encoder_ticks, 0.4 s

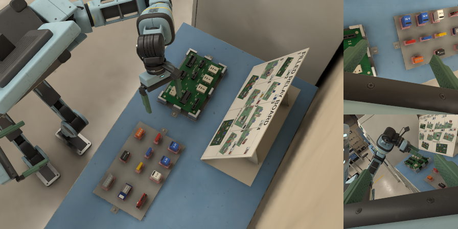R joints 97 32 -6 123 -77 73 22, 417 -124 362, 20 98 -7, 93 -21 -30, 110. L joints 126 63 -63 115 -90 87 42, 531 274 168, 46 -24 -85, -22 -96 16, 110. Torso joints 311. Base. Camera 989 -194 1591, -26 29 -92, 74 68 0
3152,2413,1982,3445,1174,2883,2298,110,3480,2760,1329,3353,1026,3041,2527,110,311,0,0,2048

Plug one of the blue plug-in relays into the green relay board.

3151,2413,1982,3445,1174,2882,2298,110,3526,2740,1284,3366,1007,3037,2567,110,311,0,0,2048
